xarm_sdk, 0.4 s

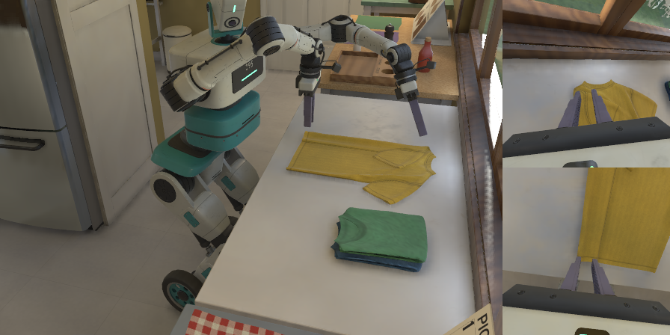R 313 111 831, 0 0 -100, 19 -98 0, 27. L 676 190 835, 47 -25 -85, 16 -92 36, 26. Base. Camera 888 -1305 1601, -42 74 -53, 88 48 -3
right.set_servo_cartesian([312.8, 111.3, 831.3, -179.8, -0.3, 10.9])
right.set_gripper_position(176)
left.set_servo_cartesian([676.3, 189.6, 835.3, 156.8, -22.8, 19.6])
left.set_gripper_position(176)
base.move(0.0, 0.0, 0.0)

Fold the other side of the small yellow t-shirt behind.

right.set_servo_cartesian([317.5, 79.7, 837.0, -179.9, 0.0, 10.9])
left.set_servo_cartesian([670.7, 145.4, 845.0, 162.6, -23.8, 11.3])
left.set_gripper_position(186)
base.move(-0.1, 0.1, 0.0)
